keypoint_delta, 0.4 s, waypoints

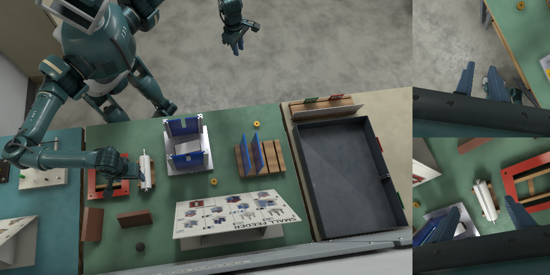R -275 1001 221, 8 100 -4, -100 8 1, 77. L 128 935 736, 21 97 -10, -60 5 -80, 24. Base. Camera 1209, 0 93 36, 100 0 0

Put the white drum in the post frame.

R524643533466500586481485561 L500500500 B500500500
